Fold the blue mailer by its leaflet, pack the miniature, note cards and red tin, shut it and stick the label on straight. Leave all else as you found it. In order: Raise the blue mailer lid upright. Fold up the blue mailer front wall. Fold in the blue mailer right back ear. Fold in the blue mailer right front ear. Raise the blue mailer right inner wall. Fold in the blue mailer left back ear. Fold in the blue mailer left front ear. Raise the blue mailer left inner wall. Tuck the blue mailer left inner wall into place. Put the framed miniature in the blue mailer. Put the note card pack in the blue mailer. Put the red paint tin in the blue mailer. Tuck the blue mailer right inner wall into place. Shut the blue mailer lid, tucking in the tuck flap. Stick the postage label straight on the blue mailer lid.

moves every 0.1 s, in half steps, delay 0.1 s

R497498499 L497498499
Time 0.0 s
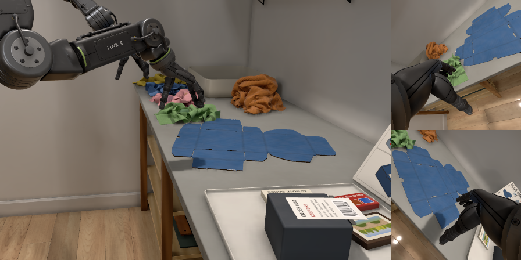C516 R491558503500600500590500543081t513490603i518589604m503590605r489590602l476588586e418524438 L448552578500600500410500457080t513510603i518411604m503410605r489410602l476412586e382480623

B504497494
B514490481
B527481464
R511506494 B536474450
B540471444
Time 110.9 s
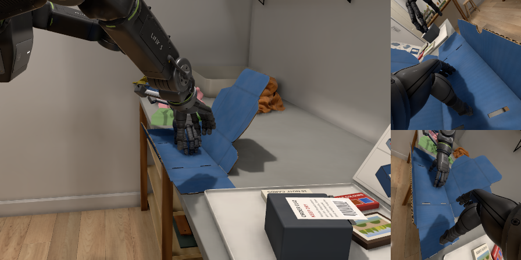C516 R499570470505599509545490589081t512490603i518589604m503589606r489590602l476588586e453485397 L492595527502600497464504593080t513512602i518410604m503410605r489410602l476412586e432519590

R507502487497494504500 Lm503506502
Lt497494501
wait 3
R500500500
hold
Lt496494501
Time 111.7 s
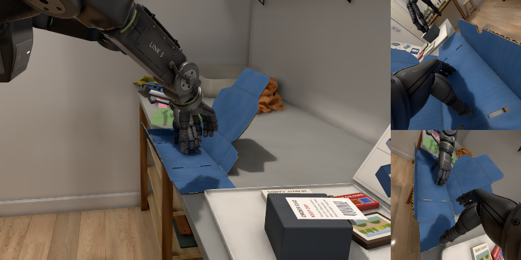C516 R500570469503600508543492590081t512490603i518589604m503589606r489590602l476588586e452489394 L492595527502600497464504593080t513513602i518410604m503410605r489410602l476412586e432519590

Lm503506502
hold
Lm503507502
hold
Lt496493501
Lm503507503
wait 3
Lm503507502
R520508494499492498500
R554522478499474498500
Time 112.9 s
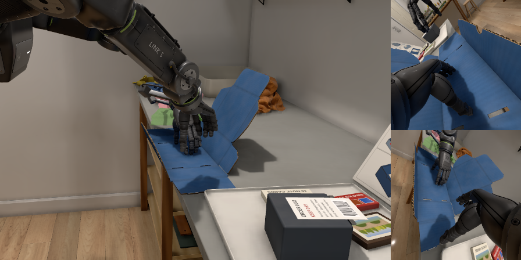C516 R500570469503600508542492590081t512490603i518589604m503589606r489590602l476588586e452490394 L492595527502600496464504593080t513512602i518410604m503410606r489410602l476412586e432519590

R586536461500458500500
R608548464501450502500
R619556481503450501500
R601550502504460498500
R575540512501472497500 Lm503507501
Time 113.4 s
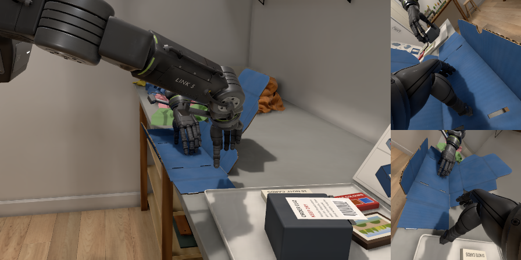C516 R520579462500600508512492599081t512490603i518589604m503589606r489590602l476588586e461513407 L492595527502600497464504593080t513513602i518410604m503410605r489410602l476412586e431519590

R555530514498482496500 Lt495493501
R551528511498484496500
R542526511498488496500 Lm503508502
R526516511499492498500e513536643
Re506520599
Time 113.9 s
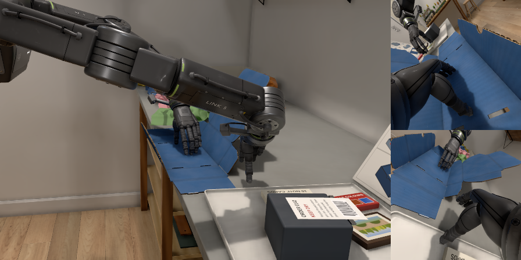C516 R532586465499599510497490599081t512490603i518589604m503589606r489590602l476588586e467523434 L492595527502600497464504593080t513513602i518410604m503410605r489410602l476412586e432519590

hold
hold
hold
R503500501497500499500 Lt495492501m503508503
R501500502
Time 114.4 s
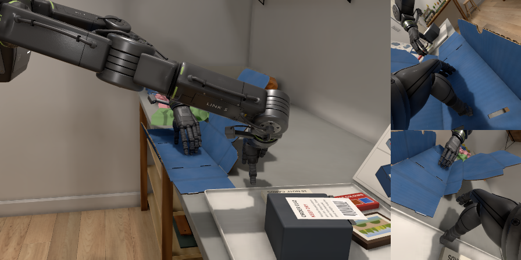C516 R533587465500600510496490599081t512490603i518589604m503589606r489590602l476588586e467524440 L492595527502600497464504593080t513513602i518410604m503410605r489410602l476412586e432519590

hold
hold
Lm503509502
Lt494493501
hold
Lt494492501
hold
hold
Lm503509502
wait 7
Lt494491502
Lm503510502
hold
Lt494490502
hold
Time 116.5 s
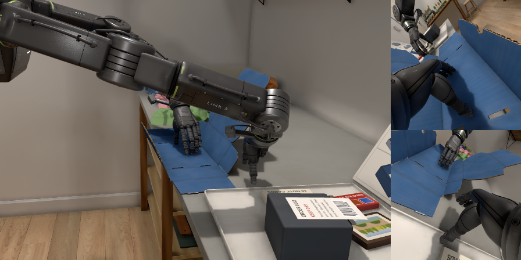C516 R533587465500600509496491600081t512490603i518589604m503589606r489590602l476588586e467524440 L492595526502600497463504593080t512513602i518410604m503411605r489410602l476412586e432519590

hold
hold
Lt494491501
Lm503509503
hold
Lt494492501
hold
Lt494493501
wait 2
Lm503509502
hold
Re498504522
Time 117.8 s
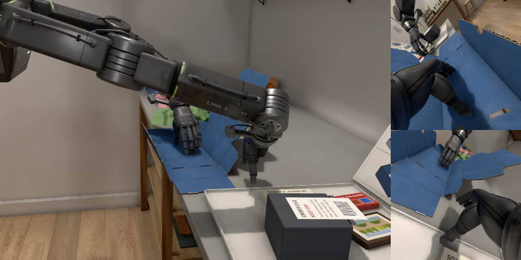C516 R533587465500600509496491600081t512490603i518589604m503589606r489590602l476588586e467524440 L492595527502600496463504593080t513513602i518410604m503410605r489410602l476412586e431519590

R498500501 B501499501
R496500502 L491528500
B501499501
R498502501 L492528502
hold
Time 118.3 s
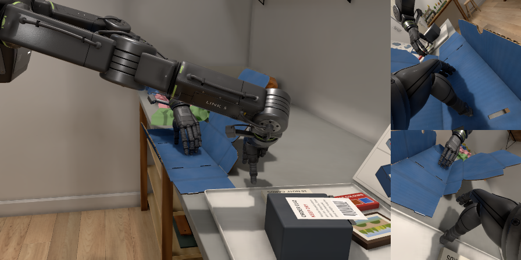C516 R533586465500600509496491600081t512490603i518589604m503589606r489590602l476588586e468525446 L492595527502600496463504593080t513513602i518410604m504411605r489410602l476412586e432519590

hold
hold
L501500502500500500500m502508501
hold
hold
hold
